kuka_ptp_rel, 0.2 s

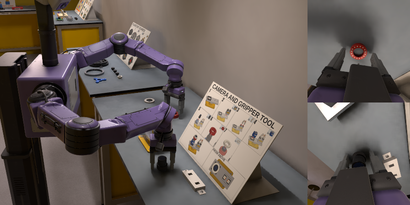R joints 100 62 74 109 -58 -98 -11, 479 -272 20, 0 0 -100, 100 -6 0, 62. L joints 109 31 59 79 85 88 -125, 587 185 40, 0 0 -100, 65 -76 0, 80. Torso joints 693. Base. Camera 353 -1289 723, 8 91 -40, 100 -8 1

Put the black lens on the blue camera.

R: PTP_REL {A1 0.11, A2 0.01, A3 0.00, A4 0.01, A5 0.13, A6 -0.11, A7 0.02}
R: GRIP(23.2)
